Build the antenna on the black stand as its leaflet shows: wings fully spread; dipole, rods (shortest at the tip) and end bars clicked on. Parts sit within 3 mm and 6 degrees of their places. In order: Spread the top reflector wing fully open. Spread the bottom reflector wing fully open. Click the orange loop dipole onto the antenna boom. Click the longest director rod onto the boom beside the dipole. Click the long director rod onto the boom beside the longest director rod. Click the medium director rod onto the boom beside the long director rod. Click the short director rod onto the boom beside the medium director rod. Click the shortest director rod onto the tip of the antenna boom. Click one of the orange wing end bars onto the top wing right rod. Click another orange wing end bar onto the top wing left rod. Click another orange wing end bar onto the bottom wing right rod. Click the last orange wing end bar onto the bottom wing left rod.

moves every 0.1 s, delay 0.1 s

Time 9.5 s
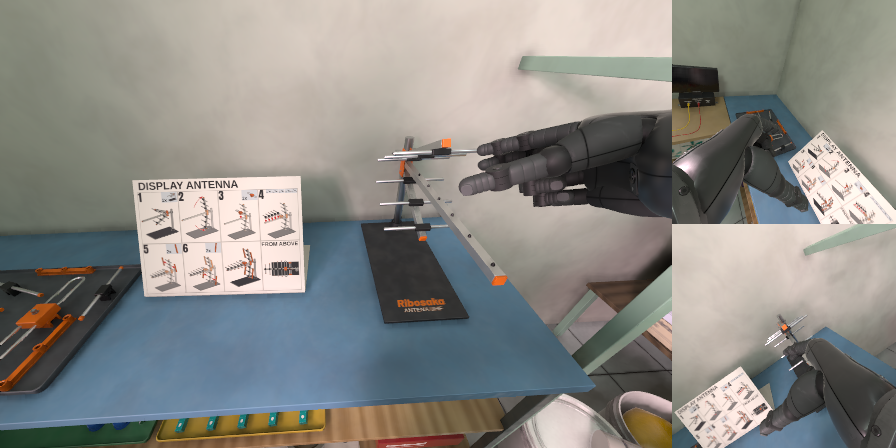C536 R536524308423542548556510582096t515488623i524605625m506606625r490540567l478539561e622548262 L416502284513562577599501483071t515512623i515395624m506456574r490460566l478461560e390512192 E509529

R522475494496490516500t500511501i500487500m500488500 L505523517494511498500t500488501i500512501e470513531
R529467492495488521500t500513500i500489500m500488500 L507530522492515498500t500488500i500513500e468517535
R531463491495486525500t500512500i500488500m500488500 L507535525491516498500t500490500i500511500e472518532
R531461491496485526500t500512500i500488500m500488500 L507536525492516498500t500489500i500512500e475519530
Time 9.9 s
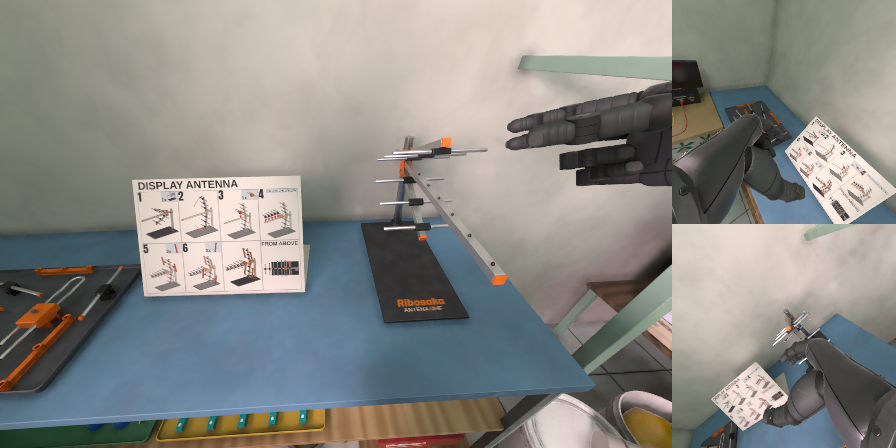C536 R544513305410525536542525587075t515501624i524589625m506593625r490540566l478539560e627553253 L418511289525567570595497469051t515499625i515409625m506456574r490460566l478461560e380516202 E509529

R529462491496485526500t500512500i500488500m500488500 L508536524492516498500t500488500i500512500e477521531
R527463491495485526500t500511500i500488500m500488500 L508537525491517497500t500490500i500512500
R523464492494485525500t500510500i500495500m500488500 L508537526491516497500t500491500i500512500
R521463493495484525500t500509500i500495500m500495500 L509538527492516498500t500491500i500505500
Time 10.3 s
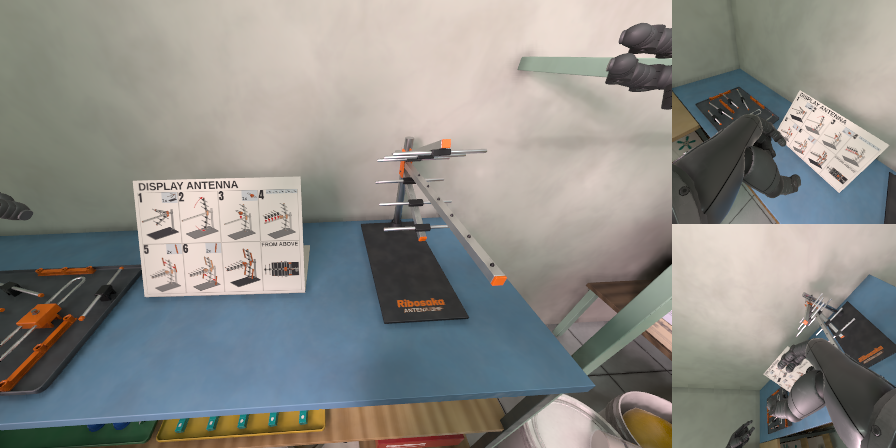C536 R556495299402489514508542590044t515516624i524573626m506577625r490540566l478539560e630561248 L422528299543574552584488447029t515485625i515424625m506456574r490460566l478461560e369526217 E509529

R519464493495484525500t500503500i500497500m500495500 L509539526492516498500t500491500i500505500
R516465493494485525500t500503500 L509539526492517498500t501491498i501513497m500500499r500500499l501500499
R513464493494484526500t500504499i499497499m500497499 L510541527492517498500t500499500i500502500m499500500r499500500l501500500
R510465493495484525500t501518496i499491498m500492497r500500498l501500498 L511541527492516499500t500493499i500506499m499500500r499500500l500500499
